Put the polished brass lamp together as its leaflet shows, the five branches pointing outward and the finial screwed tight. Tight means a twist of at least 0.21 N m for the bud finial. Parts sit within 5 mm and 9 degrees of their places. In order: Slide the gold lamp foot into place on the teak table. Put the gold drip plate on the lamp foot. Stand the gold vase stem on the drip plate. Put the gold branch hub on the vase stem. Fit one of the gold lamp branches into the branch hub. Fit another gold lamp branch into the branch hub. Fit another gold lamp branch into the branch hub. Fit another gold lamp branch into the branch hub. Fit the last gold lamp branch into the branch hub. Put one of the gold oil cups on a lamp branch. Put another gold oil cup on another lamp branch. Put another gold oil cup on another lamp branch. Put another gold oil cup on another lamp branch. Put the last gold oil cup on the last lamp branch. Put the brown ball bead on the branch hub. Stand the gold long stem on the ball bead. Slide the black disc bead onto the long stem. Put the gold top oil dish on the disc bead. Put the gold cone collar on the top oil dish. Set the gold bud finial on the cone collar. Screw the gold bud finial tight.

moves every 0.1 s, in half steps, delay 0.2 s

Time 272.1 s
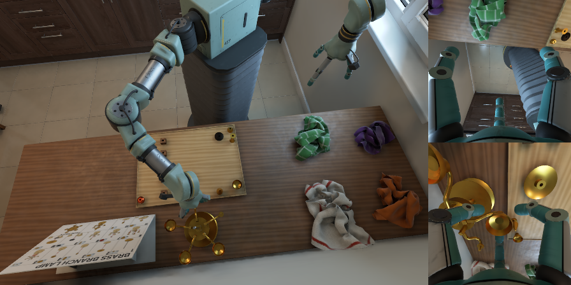C566 R476714277498600494544507590058t500463639i532518638m468518639e431635332 L602656388500600500425500434142t500582647i571459647m429459647e631609452

R539438522503500500500
R573448536
R599462549
R618474558503500500500
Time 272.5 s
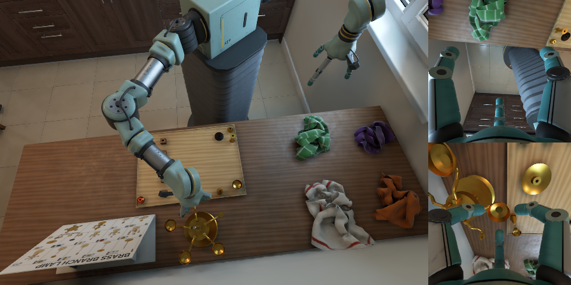C566 R479705279498600495544506590058t500463639i532518638m468518639e432631331 L602656388500600500425500434142t500582647i571459647m429459647e631608452

R625486562504500498500
R626504563
R623526560504498496500
R613554557
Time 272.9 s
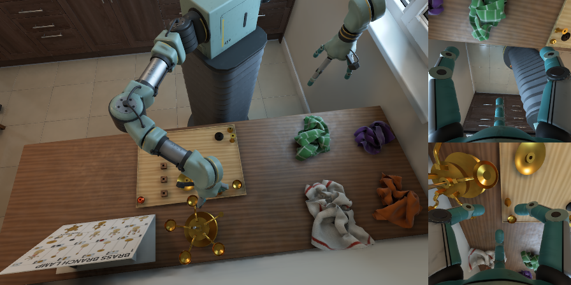C566 R498702288498600496544504590058t500463639i532518638m468518639e442629328 L603656388500600500425500434142t500582647i571459647m429459647e631609452

R600578550504500498500e588536480
R580598543504500498500e580548483
R564610534
R545612525503500497500
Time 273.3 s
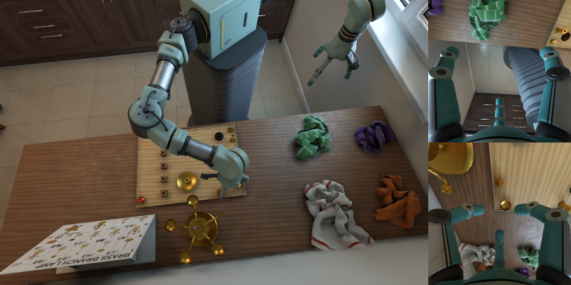C566 R516711296499600498544502590058t500463639i532518638m468518639e455634324 L602656388500600500425500434142t500582647i571459647m429459647e631609452

R532608518
R518596513
R510582509
R503562506
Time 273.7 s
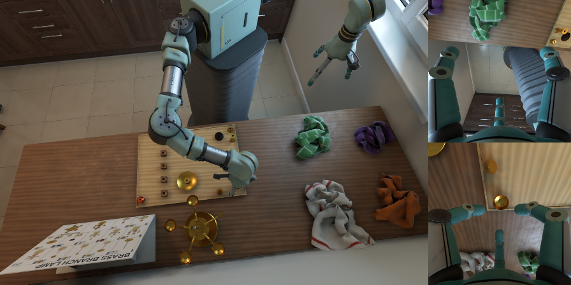C566 R524729300500600500544500590058t500463639i532518638m468518639e463644324 L603656388500600500425500434142t500582647i571459647m429459647e631608452

R502544504
R500524503
hold
hold
